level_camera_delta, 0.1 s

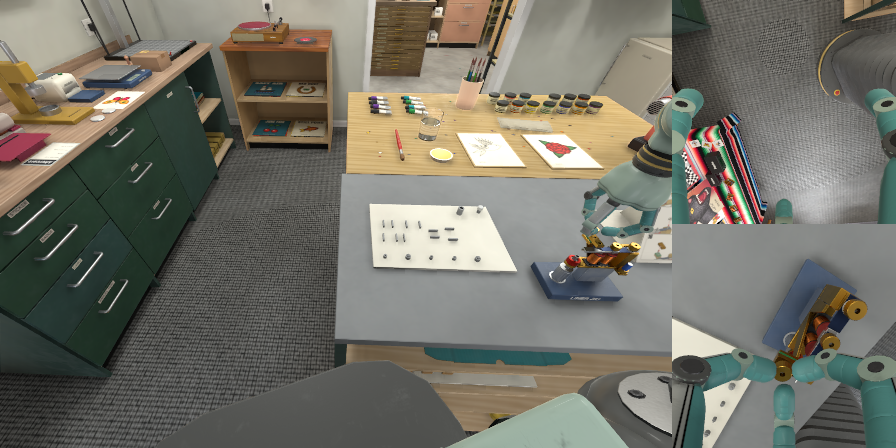R 517 415 395, 0 100 0, -6 0 -100, 16, tips 0 -16 132, 14 8 133, -14 8 132. L -519 167 78, 0 100 0, 95 0 31, 142, tips 0 82 147, 71 -41 147, -71 -41 147. Base. Head -18 45. Camera 565, 0 71 70, 100 0 0

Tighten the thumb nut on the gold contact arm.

R500502500500457500499t500500500i500500500m500500500 L500500500500500500500 B500500500 E501500
